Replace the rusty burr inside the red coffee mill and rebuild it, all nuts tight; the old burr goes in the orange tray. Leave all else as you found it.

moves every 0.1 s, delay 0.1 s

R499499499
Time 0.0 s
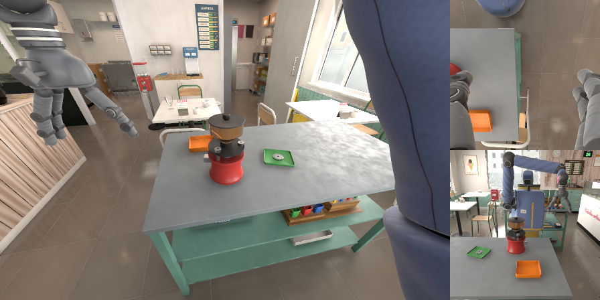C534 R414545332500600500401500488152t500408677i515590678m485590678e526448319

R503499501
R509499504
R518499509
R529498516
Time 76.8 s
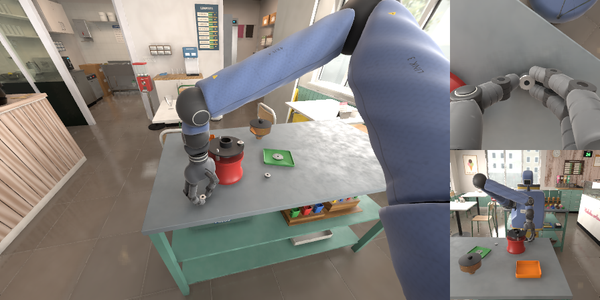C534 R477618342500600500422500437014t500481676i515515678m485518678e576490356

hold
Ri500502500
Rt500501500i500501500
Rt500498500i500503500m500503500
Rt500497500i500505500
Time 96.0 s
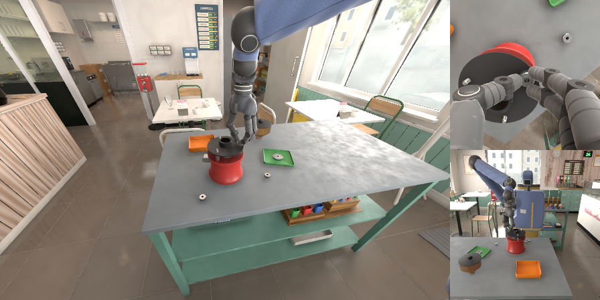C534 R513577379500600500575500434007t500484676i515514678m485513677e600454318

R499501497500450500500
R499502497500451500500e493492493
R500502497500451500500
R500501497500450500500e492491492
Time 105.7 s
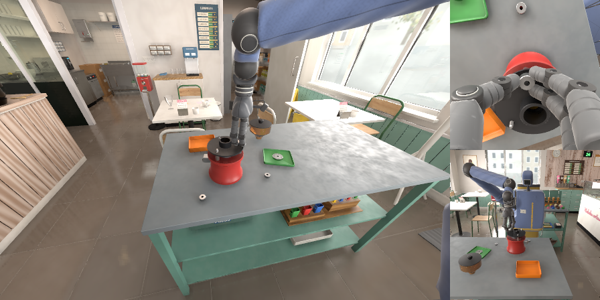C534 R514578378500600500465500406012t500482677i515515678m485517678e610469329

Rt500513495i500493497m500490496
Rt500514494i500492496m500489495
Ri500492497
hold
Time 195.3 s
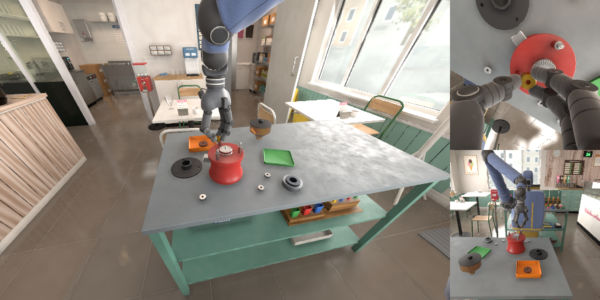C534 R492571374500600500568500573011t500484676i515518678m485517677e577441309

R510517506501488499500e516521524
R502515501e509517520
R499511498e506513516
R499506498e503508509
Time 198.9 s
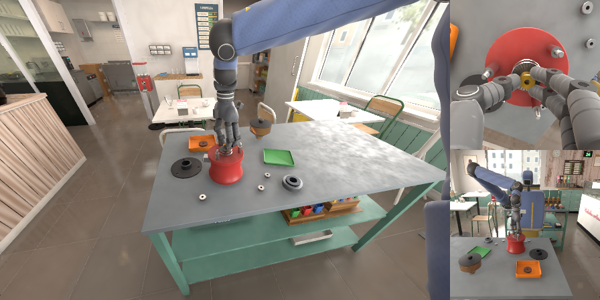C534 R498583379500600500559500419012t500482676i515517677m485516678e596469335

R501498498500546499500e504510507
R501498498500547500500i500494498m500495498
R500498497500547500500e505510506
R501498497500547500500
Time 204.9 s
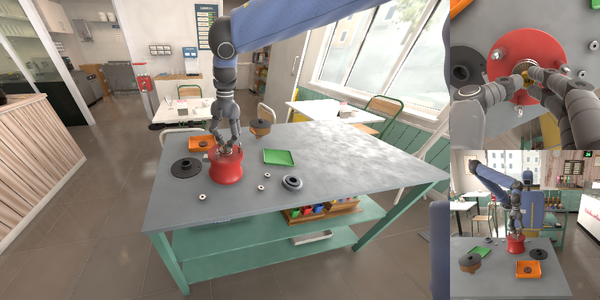C534 R498581380500600500591500458005t500486675i515513677m485514678e594464332

R500502498500547500500e506513510
R500502498500545500500e503509507
R499502498500545500500e501505503
R500502498499547500500
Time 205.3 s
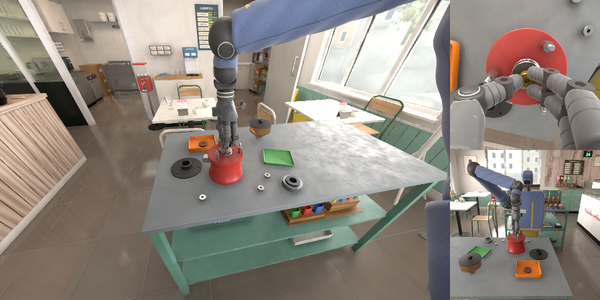C534 R498582380500600501534501406005t500486675i515513677m485514678e596468335

R500502498499547500500e504511508
R500502498500548500500
R500502498500548500500e505512508
R500502498500548500500
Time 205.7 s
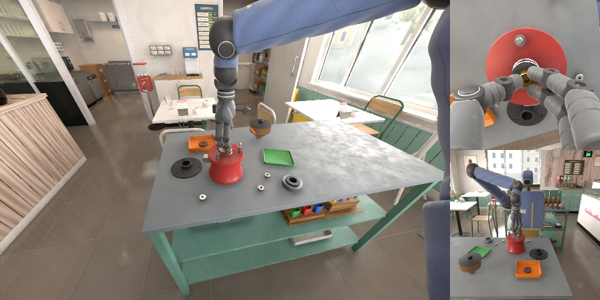C534 R499582380500600500473500404005t500485675i515512677m485514678e598471337

R500502498500547500500
R500502497500548500500e504512507
R500502497500548500500
R500502497499548500500e504511507
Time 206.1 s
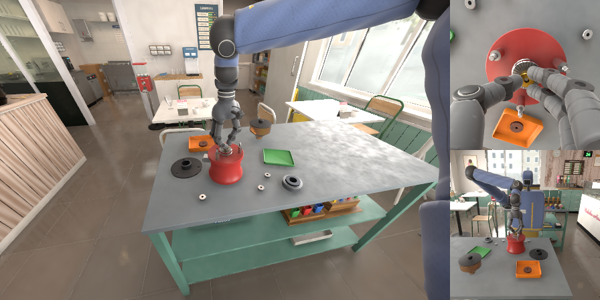C534 R499581379500600501411500454005t500485675i515512677m485514678e600475339

R499502497499547500500
R499502497500548500500
R499502497500547500500e504511506
R499502497500546500500
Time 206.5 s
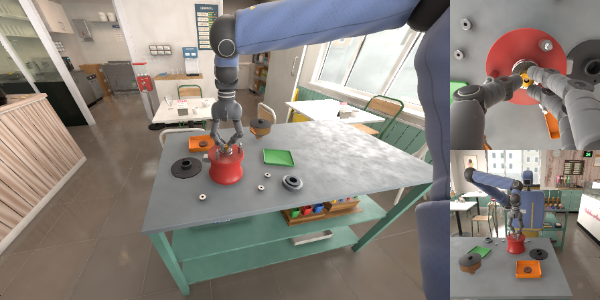C534 R499581379500600500403500523005t500485675i515512677m485514678e601479342

R499502497500545500500e501505503
R499502497500545500500e498494497
R498502497500546500500e498496498
R498501497499546500500m500498499
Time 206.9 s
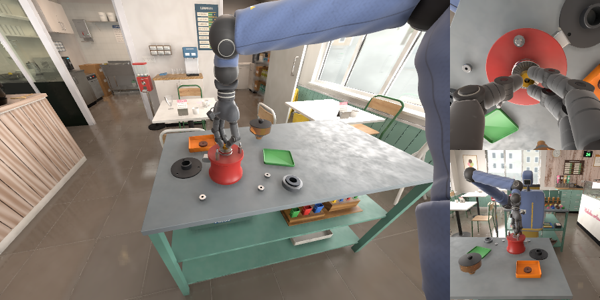C534 R499582378500600501440499580005t500486675i515513677m485514678e601479341

R499497498499531500500t500501500i500499500m500499500e501502501
R499493498500513500500t500499500i500501500m500499500e499492494
R499492497t500497500i500502500m500501500e500493495
R499494498t500498500m500502500e501498498
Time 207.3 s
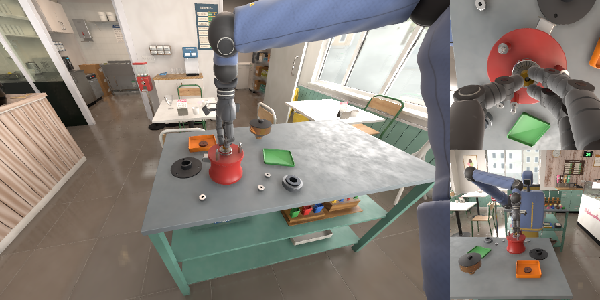C534 R499580378500600500472500596005t500486675i515513678m485514678e600477340

Rt500498500i500502500m500502500
Rt500498501i500502500m500502500
Ri500502500
Rt500498501m500501500
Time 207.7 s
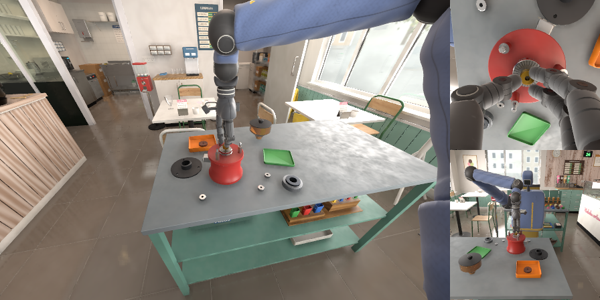C534 R499579378500600500472500596010t500483676i515515677m485517678e600476340

R499499498500493500500t500498501i500502501
R500499499500475500500
R501499500500459500500e499494496
R500499500500454500500
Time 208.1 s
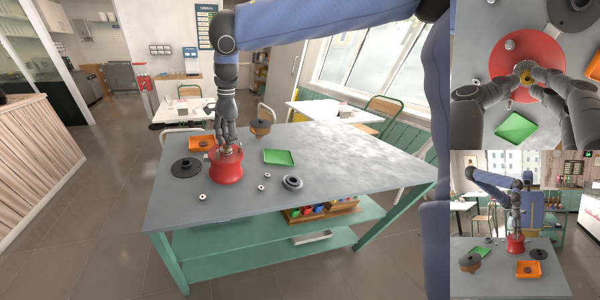C534 R499579378500600500456500590013t500482676i515517678m485517678e600476339

R499498499500454500500e498493495
R500498500500454500500
R500499500501453500500e497492495
R499499500501454500500
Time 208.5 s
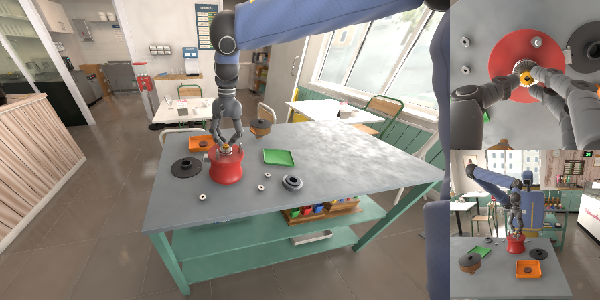C534 R499579378500600500405500531014t500481677i515518678m485517678e599472337

R499498500500453499500e495492495
R499499500500453499500
R499499500500453500500e496492494
R498498500500454500500
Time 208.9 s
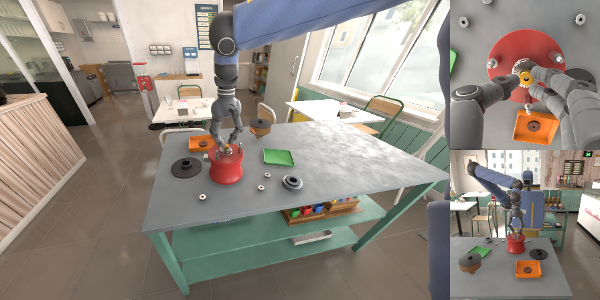C534 R499579379500600500405500468014t500481677i515518678m485517678e597468334

R498498500500453500500e495491494
R498499500500452500500
R498499500500452500500e495491493
R498499499500453500500
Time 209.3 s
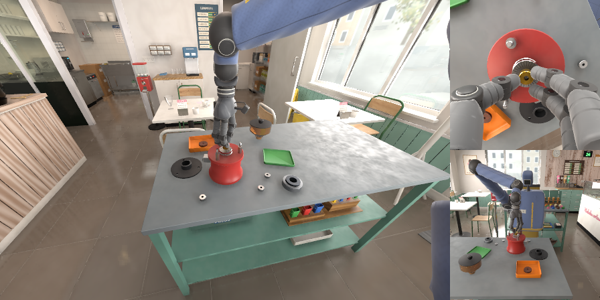C534 R499579379500600500458500409014t500481677i515518678m485517678e594464331

R498499499501452500500e494490493
R497498499501451500500
R498498498500451500500e493491493
R498499498500451500500
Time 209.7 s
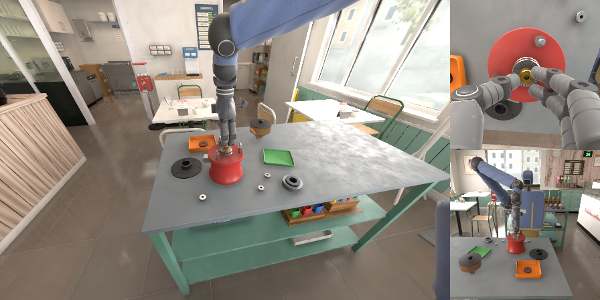C534 R498579380500600500522500402014t500481677i515518678m485517678e591459327

R498499498500452500500e493490491
R499499498500451500500
R498498498500451500500e492490491
R499499498500452500500
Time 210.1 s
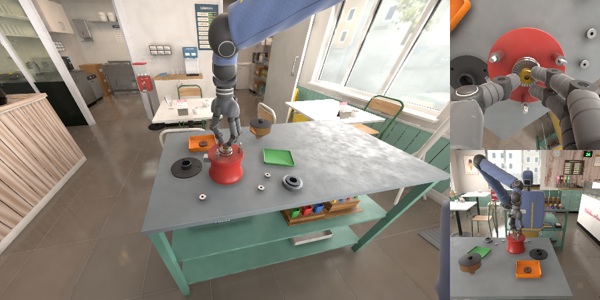C534 R498579379500600500588500452014t500481677i515518678m485517678e587454323

R499499497500452500500e492490491
R499499498500452500500
R499498498500452500500e491490490
R499498498500451501500
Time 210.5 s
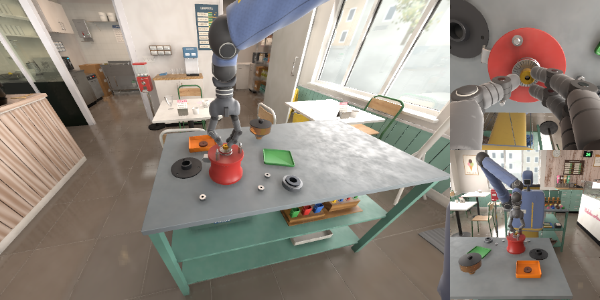C534 R498580379501600500599500514014t500481677i515518678m485517678e583449319

R500498498500452501500e491490490
R500500498500456500500t500504500i500495500m500496500
R499504498501472500500t500503499i500497499m500498499e497500501
R499509499t500503500i500496500m500497500e505509511
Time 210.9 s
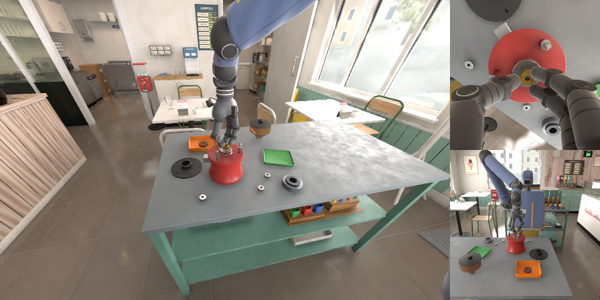C534 R498580379500600500560500580011t500483677i515516678m485516678e578444314

R500507499500499500500t500502499i500498499m500497499e505509510
Rt500505498i500496499m500496499
Rt500504499i500497499
Rt500504499
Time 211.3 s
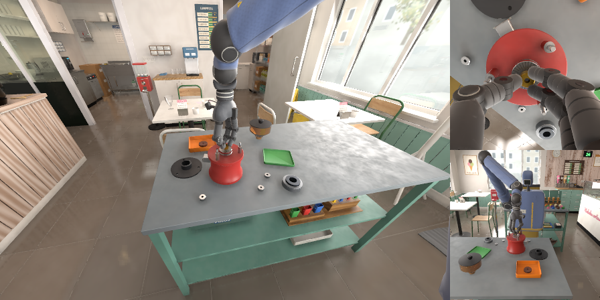C534 R498581379500600500557500582007t500485676i515513678m485515677e579445316

R499502499500504500500e505506508
R499503499500521500500e523526526
R499502499500539500500e531536534
R500503500499548501500t500504499i500497499m500495499
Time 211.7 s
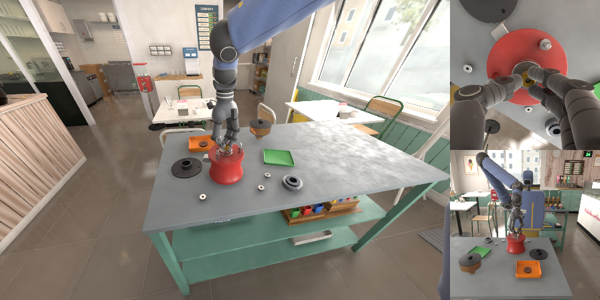C534 R498581379500600501574499568006t500485676i515513678m485515677e584449320

R499503500500549500500i500498499
R498502499500550500500m500497500e507514513
R499503499500550500500t500504498
R500503499500550500500
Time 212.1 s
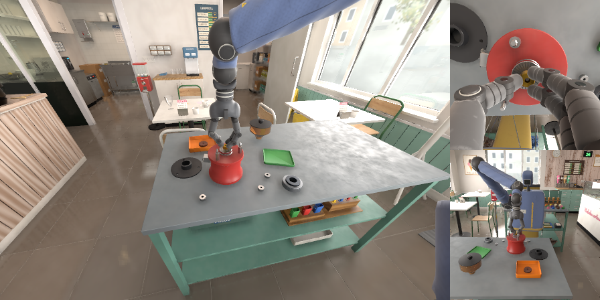C534 R498581379500600500600500500006t500485676i515513677m485515677e590458327

R500503499500550500500e507514512
R500502499500549500500
R500502499500550500500e507514511
R500503499500550500500
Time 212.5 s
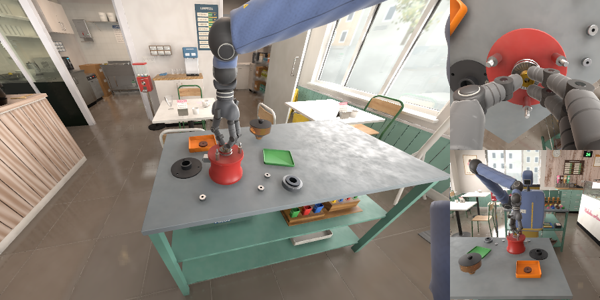C534 R498582380500600500579500439006t500485676i515512677m485514677e593463331

R500502499500548500500e506514510
R500502498500547500500
R500502498500546500500e505511508
R500502498500546500500e502504503
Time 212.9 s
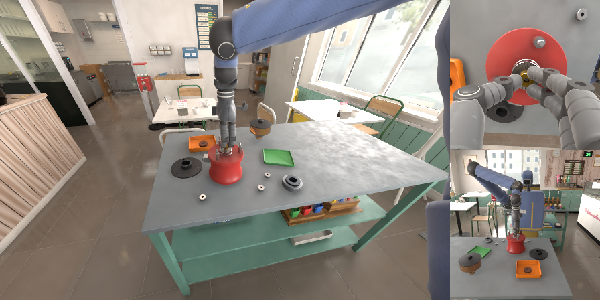C534 R498582380500600500510500400006t500485676i515512677m485514677e596468335

R500502498500546500500
R500502498500547500500e504510507
R500502498500547500500
R500502498500547500500e504512508
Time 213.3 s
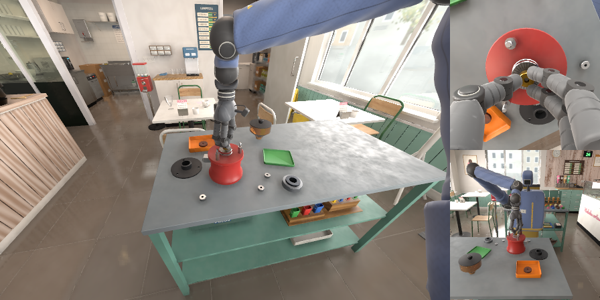C534 R499582380500600500443500418006t500484676i515512677m485513677e597470336

R500502498500547500500
R500502497500547500500e504512508
R500502497499548500500
R499502497499548500500e503511507
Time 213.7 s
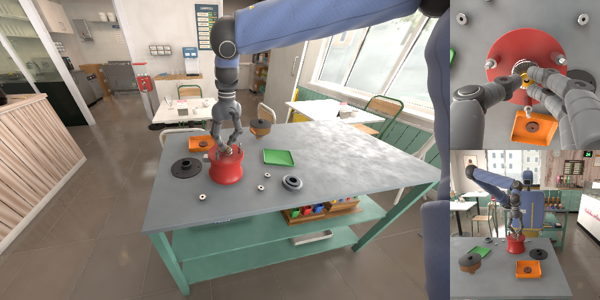C534 R499582379500600501406500466006t500485676i515512677m485514677e600474338

R500502497500547499500
R499502497500548499500
R499502497500548500500e504511507
R499502497500547500500
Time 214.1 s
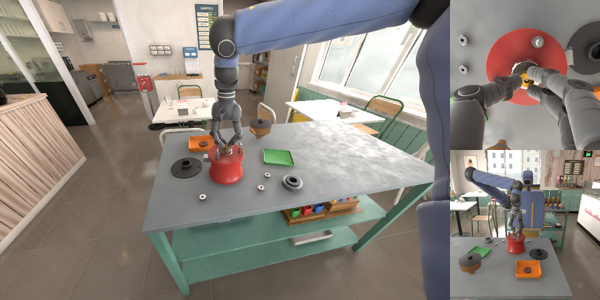C534 R499582379500600501411500546006t500485676i515512677m485514677e601478341

R499502497499547500500e502511507
R499502498499547500500
R499500498500540500500t500502500i500499500m500498500e501507504
R499495498500522500500t500501500m500499500e500496497
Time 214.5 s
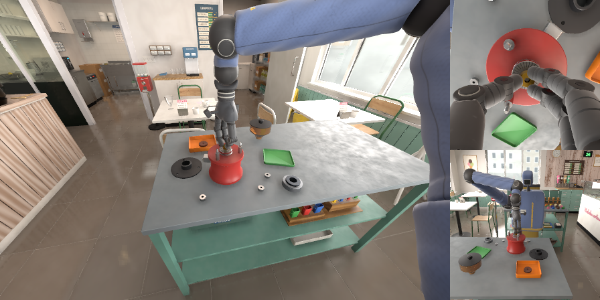C534 R499582378500600500461500592006t500485676i515513677m485514678e601481343

R499492498t500498500i500501500m500501500e499491494
R499493498t500497500i500501500m500502500
R500496498500501500500i500502500
R500499499t500498500i500503500m500502500
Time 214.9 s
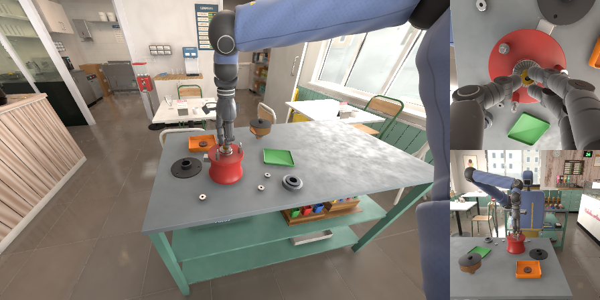C534 R499579378500600500472500596008t500484676i515514677m485515678e601478341

Ri500503500m500502500
Rt500498500
R498499498500499500500t500499501
R499499499500484500500t500499501
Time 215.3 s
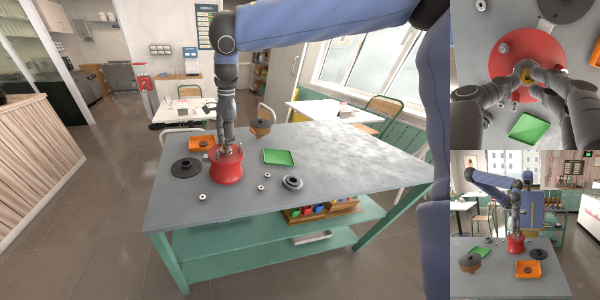C534 R499580378500600500473500596012t500482676i515516678m485517678e601479341

R500499499500466499500i500501500e499495497
R500498500500456499500
R500498500500453500500e499493495
R500499500500453500500
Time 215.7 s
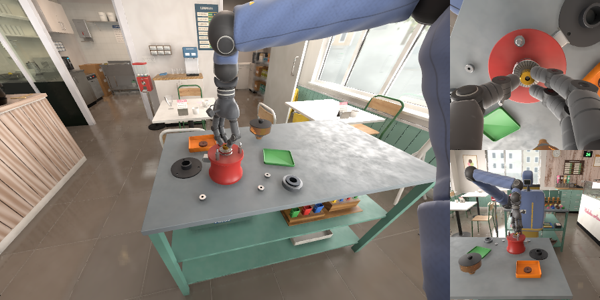C534 R499580378500600500428500569014t500481677i515517678m485518678e600476340

R500499500500452500500e499493495
R499498500500453500500
R499498500500453500500e498493495
R499499500500452500500
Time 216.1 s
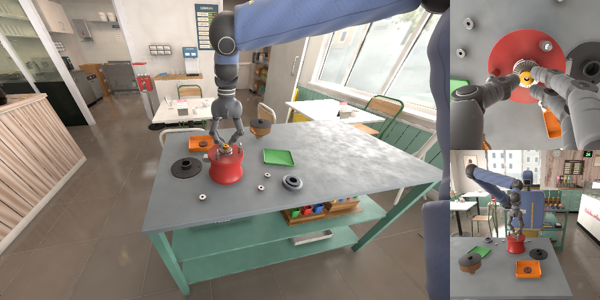C534 R499580379500600500401500512014t500481677i515517678m485518678e599473337

R499499500500452500500e497492495
R499499500500453500500
R498498500501453500500e496491494
R498499500501452500500
